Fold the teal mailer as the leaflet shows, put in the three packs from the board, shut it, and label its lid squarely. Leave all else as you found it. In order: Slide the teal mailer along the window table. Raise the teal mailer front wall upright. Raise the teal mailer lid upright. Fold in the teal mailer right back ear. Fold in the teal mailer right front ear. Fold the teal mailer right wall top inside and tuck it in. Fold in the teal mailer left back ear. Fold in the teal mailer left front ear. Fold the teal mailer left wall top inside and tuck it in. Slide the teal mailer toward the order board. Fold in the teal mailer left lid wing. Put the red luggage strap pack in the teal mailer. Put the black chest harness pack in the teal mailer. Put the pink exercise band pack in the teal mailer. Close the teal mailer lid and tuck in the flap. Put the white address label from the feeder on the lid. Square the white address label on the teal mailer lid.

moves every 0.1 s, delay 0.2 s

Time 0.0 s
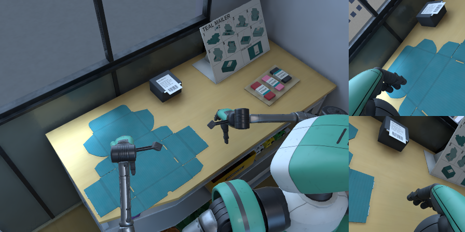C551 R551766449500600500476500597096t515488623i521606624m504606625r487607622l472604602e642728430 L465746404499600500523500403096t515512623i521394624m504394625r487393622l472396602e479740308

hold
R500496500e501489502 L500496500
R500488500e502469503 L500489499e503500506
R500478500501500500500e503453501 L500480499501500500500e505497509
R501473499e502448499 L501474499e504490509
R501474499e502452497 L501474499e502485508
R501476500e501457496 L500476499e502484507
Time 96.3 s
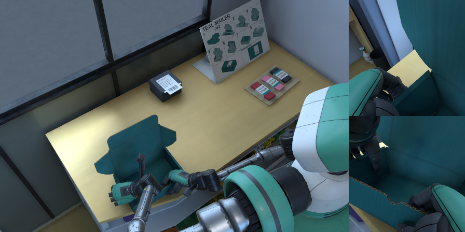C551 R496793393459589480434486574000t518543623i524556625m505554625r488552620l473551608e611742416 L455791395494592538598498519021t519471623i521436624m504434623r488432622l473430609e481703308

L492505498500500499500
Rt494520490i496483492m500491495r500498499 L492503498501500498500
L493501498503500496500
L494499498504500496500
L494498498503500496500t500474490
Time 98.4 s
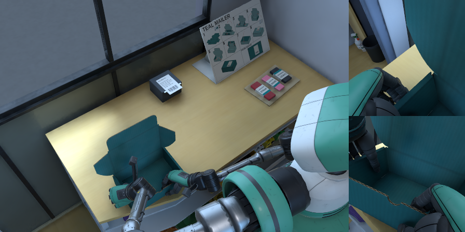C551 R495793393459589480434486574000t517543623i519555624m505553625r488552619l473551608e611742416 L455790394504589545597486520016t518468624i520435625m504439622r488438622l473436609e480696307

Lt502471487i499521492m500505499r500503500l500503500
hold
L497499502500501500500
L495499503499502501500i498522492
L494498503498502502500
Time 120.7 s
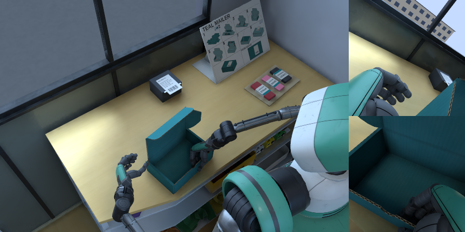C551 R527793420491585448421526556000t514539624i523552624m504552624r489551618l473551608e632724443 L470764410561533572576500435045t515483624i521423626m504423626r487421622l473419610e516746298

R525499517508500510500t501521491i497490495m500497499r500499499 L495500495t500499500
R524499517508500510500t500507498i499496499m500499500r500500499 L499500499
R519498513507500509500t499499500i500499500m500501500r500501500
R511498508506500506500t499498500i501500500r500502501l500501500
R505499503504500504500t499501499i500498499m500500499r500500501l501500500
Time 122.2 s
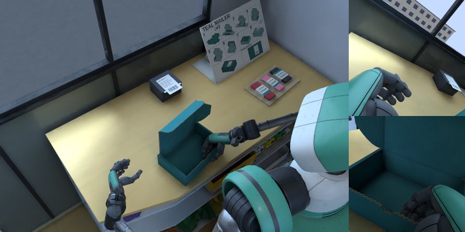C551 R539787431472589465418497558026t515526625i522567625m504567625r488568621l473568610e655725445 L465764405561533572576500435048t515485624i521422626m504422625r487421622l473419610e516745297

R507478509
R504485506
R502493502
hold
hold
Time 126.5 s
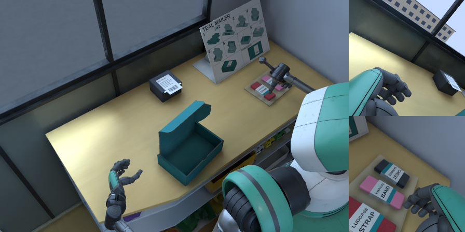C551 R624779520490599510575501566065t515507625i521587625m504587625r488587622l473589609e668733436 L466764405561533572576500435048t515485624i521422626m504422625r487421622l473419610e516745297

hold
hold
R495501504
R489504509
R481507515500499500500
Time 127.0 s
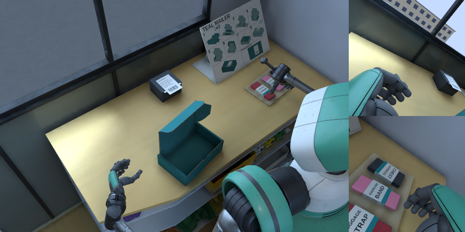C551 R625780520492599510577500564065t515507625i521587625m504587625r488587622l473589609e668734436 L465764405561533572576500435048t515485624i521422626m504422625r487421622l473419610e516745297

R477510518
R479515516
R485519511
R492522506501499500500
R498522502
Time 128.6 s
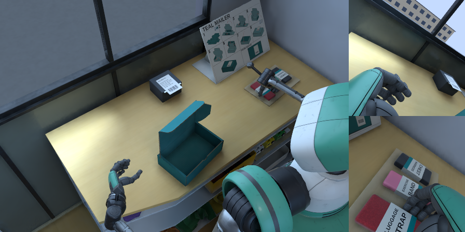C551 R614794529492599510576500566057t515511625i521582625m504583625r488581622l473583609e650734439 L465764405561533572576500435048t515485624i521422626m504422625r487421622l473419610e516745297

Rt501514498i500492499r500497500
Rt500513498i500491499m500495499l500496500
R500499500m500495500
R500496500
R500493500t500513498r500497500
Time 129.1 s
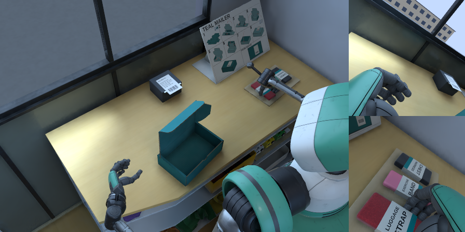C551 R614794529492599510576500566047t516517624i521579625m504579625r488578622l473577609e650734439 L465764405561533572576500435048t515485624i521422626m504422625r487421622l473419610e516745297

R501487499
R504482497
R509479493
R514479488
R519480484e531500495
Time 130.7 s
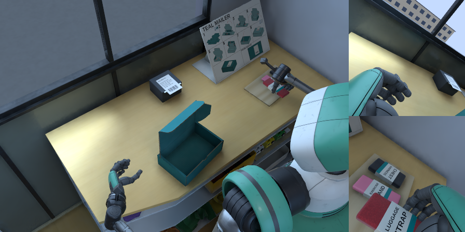C551 R625779520492599510576500566047t516516624i521578625m504578625r487578622l473576609e669734436 L465764405561533572576500435048t515485624i521422626m504422625r487421622l473419610e516745297

R470496488500486500500
R449492477500476500500e498501500
R432489464500466500500e497501500
R420485449500458500500e496502500
R414483431499451500500e495503499
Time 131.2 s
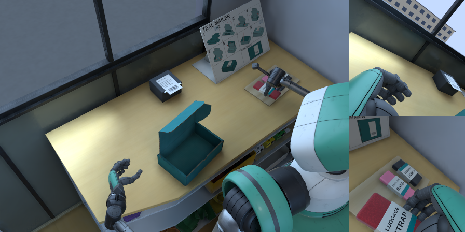C551 R610777513490599508557500582047t516516624i521578625m504578625r487578622l473576609e668734435 L466764405561533572576500435048t515485624i521422626m504422625r487421622l473419610e516745297

R414480415499446500500t499513498e495503499
R423478402499443501500e494502500
R437477395499445501500e493502500
R454478399499450500500e492502501
R469480412499457500500e492501502
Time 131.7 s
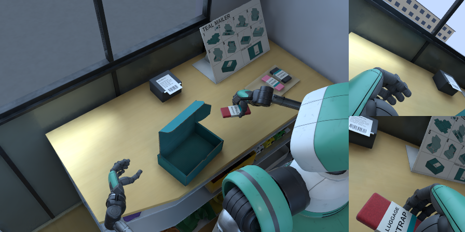C551 R568767472488599497470500595047t515516624i521578625m504578625r487578622l473576609e665735435 L465764405561533572576500435048t515485624i521422626m504422625r487421622l473419610e516745297

R482485434499468501500e494500502
R492491463499482501500
R498496486
hold
R500500500499500500500
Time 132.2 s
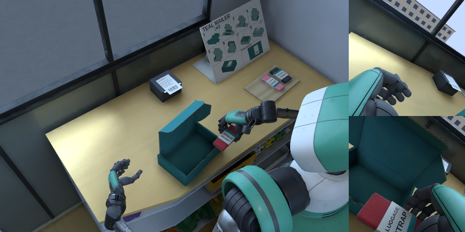C551 R557760438492599491424499565047t515516624i521578625m504578625r487578622l473576609e662736436 L465764405561533572576500435048t515485624i521422626m504422625r487421622l473419610e516745297

hold
R498500500
R492503500
R482508500
R470514501
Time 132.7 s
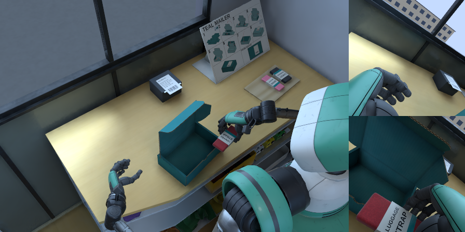C551 R556760437492599490423500564047t515516624i521578625m504578625r487578622l473576609e661736436 L465764405561533572576500435048t515485624i521422626m504422625r487421622l473419610e516745297

R460517500
R455519500
R455521500
R458522500
R465524500
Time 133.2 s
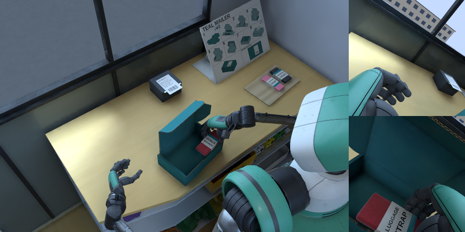C551 R538768437492599489423501564047t515516624i521578625m504578625r487578622l473576609e646739435 L465764405561533572576500435048t515485624i521422626m504422625r487421622l473419610e516745297

R477529500
R488533500
R496536500e499506493
R500534500
R501527500
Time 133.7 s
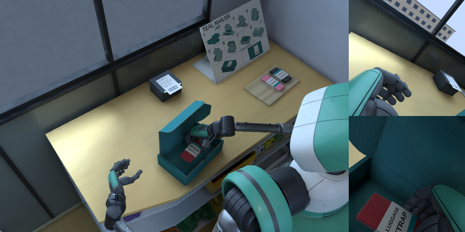C551 R525783437492599490423501564047t515516624i521578625m504578625r487578622l473576609e633742430 L465764405561533572576500435048t515485624i521422626m504422625r487421622l473419610e516745297

R501520500
R500512500
R500507500t500509499i500495500m500498500
Rt500502500i500499500m500499500r500499500
Rt500499500i500501500m500501500r500501500l500501500
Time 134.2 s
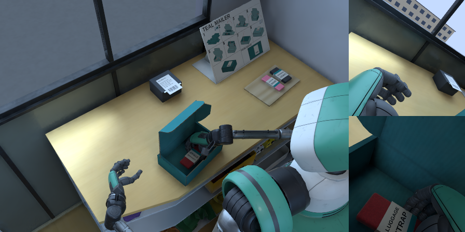C551 R525794437492599490423500564047t515516624i521578625m504578625r487578622l473576609e634744427 L465764405561533572576500435048t515485624i521422626m504422625r487421622l473419610e516745297

Rt500499500i500501500m500502500r500502500l500502500
Rt500499500i500502500m500503500r500503500l500503500
Rt500498500i500503500m500503500r500503500l500503500
Rt500493500i500506500m500506500r500507500l501505500
Rt500494500i500504500m500504500l500509500
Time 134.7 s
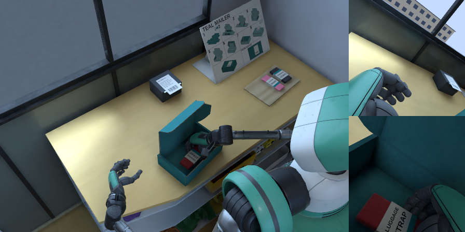C551 R525795437492599490423500564052t515514625i521581625m504581625r487580622l473578609e633745427 L465764405561533572576500435048t515485624i521422626m504422625r487421622l473419610e516745297

Rt500496500r500504500
Rl499503501
R500498500l499501500
R500492500
R500484500l500501500
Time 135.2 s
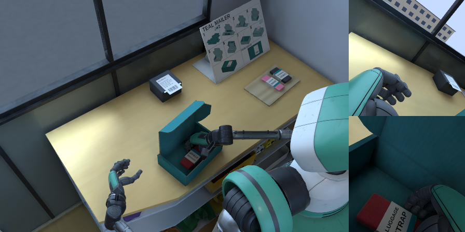C551 R525795437492599490423500564062t515508625i521585625m504585625r487586622l473587609e634745427 L465764405561533572576500435048t515485624i521422626m504422625r487421622l473419610e516745297

R500473500
R502464500i500501500m500501500l500501500
R506459501
R514461502499500501500t500499500i500502500m500502500r500501500l500502500e511490513
R527466504497500502500
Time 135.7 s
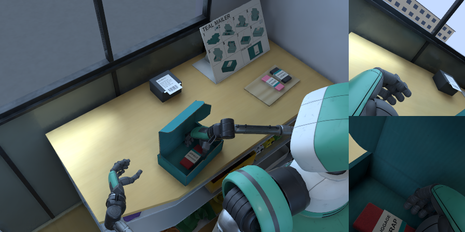C551 R525782437491599490423500564063t515508625i521585625m504586625r487586622l473588609e634743429 L465764405561533572576500435048t515485624i521422626m504422625r487421622l473419610e516745297

R540472506497499502500t500498500i500502500m500502500r500502500
R549477507496499502500
R551478507496500502500t500498500l500501500
R550480506496500502500
R545482506496500502500
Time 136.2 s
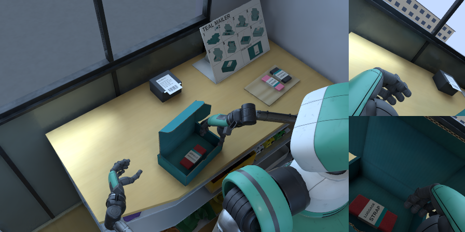C551 R543767440488598486423500564067t515506625i521588625m504588625r487588622l473590609e649739434 L465764405561533572576500435048t515485624i521422626m504422625r487421622l473419610e516745298

R533487504497500502500
R521492503498500501500
R509497501
hold
R500500500
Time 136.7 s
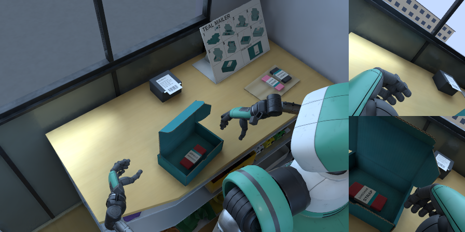C551 R560759442484597482423500564068t515505625i521588625m504588625r487588622l473590609e669735434 L466764405561533572576500435048t515485624i521422626m504422625r487421622l473419610e516745298

hold
R501500501
R503503510499504499500e502497502
R508509528498512498500e504495502
R518516552497522497500e508495502
R531521575497533496500e511494501
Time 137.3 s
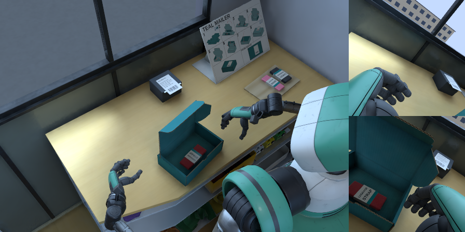C551 R561760442485597481423500564068t515505625i521588625m504588625r487588622l473590609e670734434 L465764405561533572576500435048t515485624i521422626m504422625r487421622l473419610e516745298

R548525593497542496500e513493500
R566525604498548497500e515491499
R585525605499552497500e516490499
R601520600502554498500e516489499
R611513588504553498500e516489499
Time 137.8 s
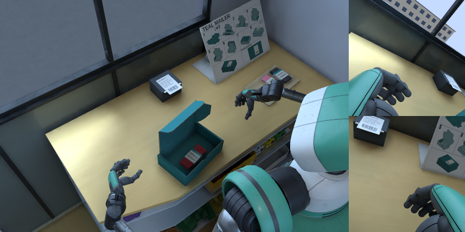C551 R580771483480597486476509597068t515505625i521588625m504588625r487588622l473590609e676731435 L465764405561533572576500435048t515485624i521422626m504422625r487421622l473419610e516745297

R612508571506549498500e514490499
R603504553507542498500e512491499
R585500536506533498500
R561499522505523499500
R533499510503513499500
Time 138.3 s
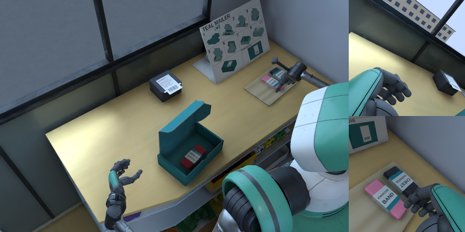C551 R628778523479598507554505584068t515505625i521588625m504588625r487588622l473590609e683725434 L466764405561533572576500435048t515485624i521422626m504422625r487421622l473419610e516745297

R512500503
hold
R499500500
hold
hold
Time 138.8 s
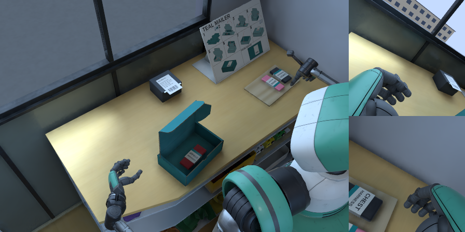C551 R650778532484597518575500566068t515505625i521588625m504588625r487588622l473590609e685724434 L465764405561533572576500435048t515485624i521422626m504422625r487421622l473419610e516745297

R498501506
R497504513
R495507522
R493509529
R492510532
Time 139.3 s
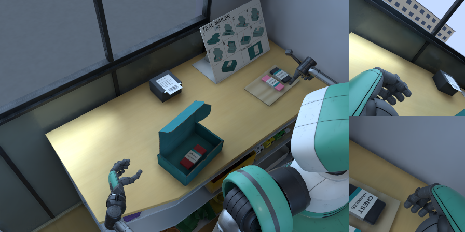C551 R649779536484597518575500566068t515505625i521588625m504588625r487588622l473590609e682725435 L466764405561533572576500435048t515485624i521422626m504422625r487421622l473419610e516745297

R493511531
R495514524
R496518515
R498521508
R498521503
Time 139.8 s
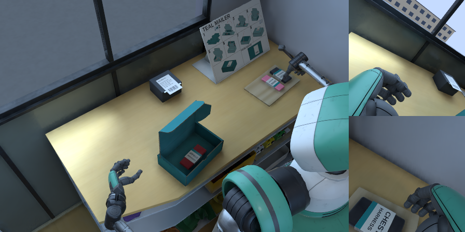C551 R646785550484597517575501566068t515505625i521588625m504588625r487588622l473590609e663724444 L465764405561533572576500435048t515485624i521422626m504422625r487421622l473419610e516745297

R499516501
R499510501
hold
hold
R500500500r500501500
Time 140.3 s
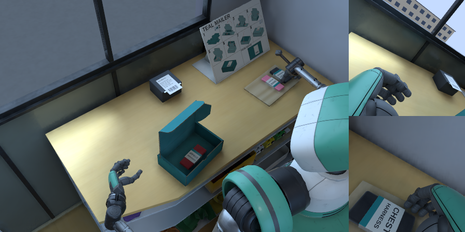C551 R645793551484597518575500566068t515505625i521588625m504588625r487588622l473590609e653723446 L465764405561533572576500435048t515485624i521422626m504422625r487421622l473419610e516745297

Rt500502500i500497500m500497500r500498500l500498500
Rt500508500i500492500m500492500r500492500l500492500
Rt500501500i500499500m501500500r500494500l500495500
Rt500506500i500498500m500499500r500493500l499496499
Rt500511499i499495499m500497499r500495500l499497499
Rt501516498i499491499m500494499
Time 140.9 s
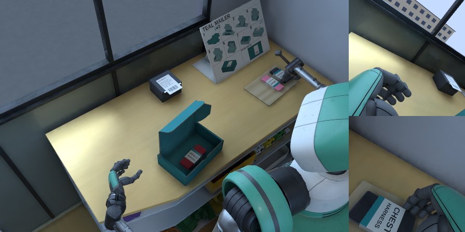C551 R645794552484597518575500566058t515510625i521583625m504583625r487583622l473583610e652723446 L465764405561533572576500435048t515485624i521422626m504422625r487421622l473419610e516745297

Rr500497500
Rt501513499i500490500m500494500r500495500l500497500
Rl500497500
R500496500
R501492499t501514498i500490499r500499500
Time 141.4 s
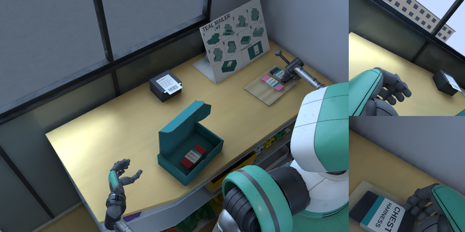C551 R645794552484597518575500566051t515515624i521581625m504581625r487577622l472579609e652723446 L465764405561533572576500435048t515485624i521422626m504422625r487421622l473419610e516745297

R502485497
R502480493
R504477483e541505489
R506477473
R508480464500499500500
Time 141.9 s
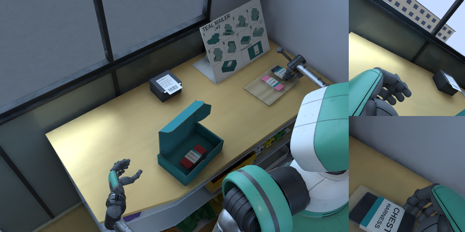C551 R646787550484597518575500566051t515515624i521581626m504581625r487575622l472577609e659724444 L465764405561533572576500435048t515485624i521422626m504422625r487421622l473419610e516745297

R507482462
R506486469
R503491480
R501496490
R500499497
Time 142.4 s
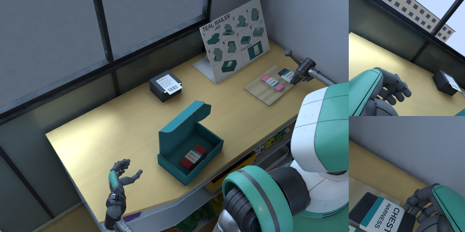C551 R649778533485597519575499566051t515515624i521581626m504581625r487575622l472577609e682725435 L466764405561533572576500435048t515485624i521422626m504422625r487421622l473419610e516745297

hold
hold
hold
R494500498500498500500
R478500493500492500500
R456500485500484500500
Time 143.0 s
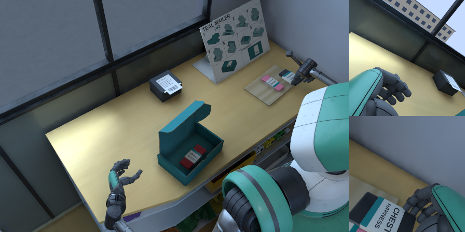C551 R649777532484597518575500566051t515515624i521581626m504581625r487575622l472577609e685725434 L465764405561533572576500435048t515485624i521422626m504422625r487421622l473419610e516745297

R434498475500475500500e497503500
R414496461500466500500e495504500
R400493445500459500500e493506500
R392489426499452501500
R393483409499448501500
